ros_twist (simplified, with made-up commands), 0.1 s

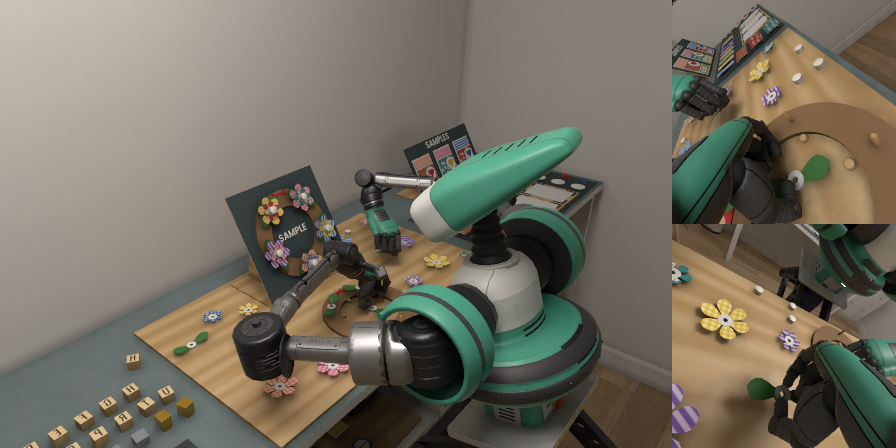R 516 -262 42, -2 0 -100, -93 37 2, 6, tips 18 31 107, 18 60 108, 6 43 72, -10 41 64, -21 39 57. L 419 -73 16, 0 -2 -100, -2 100 -2, 18, tips 17 -24 107, 17 -70 108, 7 -43 74, -10 -41 66, -21 -39 59. Base. Camera -290 842 829, 60 -66 -45, -75 -67 -2

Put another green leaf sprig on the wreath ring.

right_twist: {linear: {x: 0.000, y: 0.000, z: 0.000}, angular: {x: 0.00, y: 0.00, z: 0.00}}
right_gripper: {position: 0.005}
right_thumb: {thumb_x: 0.000, thumb_y: 0.000, thumb_z: 0.000}
right_index: {index_x: 0.000, index_y: 0.000, index_z: 0.000}
right_middle: {middle_x: 0.000, middle_y: 0.000, middle_z: 0.000}
right_ring: {ring_x: 0.000, ring_y: 0.000, ring_z: 0.000}
right_little: {little_x: 0.000, little_y: 0.000, little_z: 0.000}
left_twist: {linear: {x: 0.002, y: 0.023, z: 0.066}, angular: {x: 0.00, y: 0.00, z: 0.00}}
left_gripper: {position: 0.018}
left_thumb: {thumb_x: 0.000, thumb_y: 0.000, thumb_z: 0.000}
left_index: {index_x: 0.000, index_y: 0.000, index_z: 0.000}
left_middle: {middle_x: 0.000, middle_y: 0.000, middle_z: 0.000}
left_ring: {ring_x: 0.000, ring_y: 0.000, ring_z: 0.000}
left_little: {little_x: 0.000, little_y: 0.000, little_z: 0.000}
cmd_vel: {linear: {x: 0.000, y: 0.000}, angular: {z: 0.00}}
